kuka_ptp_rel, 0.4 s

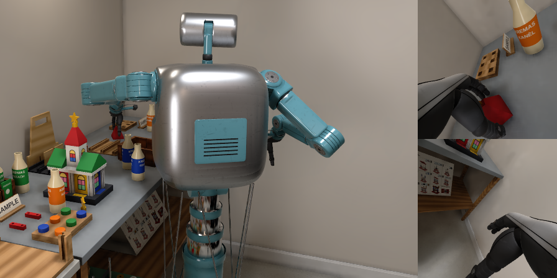R joints -45 34 23 143 31 -64 16, 249 -350 0, -9 0 -100, 100 0 -9, 96, tips 15 -12 123, 21 106 124, 4 106 125. L joints 79 37 -89 65 54 -48 49, 662 293 36, 0 0 -100, -99 -11 0, 69, tips 15 -4 124, 21 -89 125, 4 -89 125. Torso joints 320. Base. Camera -1379 386 664, 92 -26 -31, -26 -97 4

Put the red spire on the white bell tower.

R: PTP_REL {A1 0.15, A2 0.05, A3 -0.11, A4 -0.01, A5 -0.07, A6 -0.13, A7 0.08}
L: PTP_REL {A1 -2.32, A2 -1.59, A3 0.11, A4 -3.28, A5 -0.93, A6 2.62, A7 -0.26}
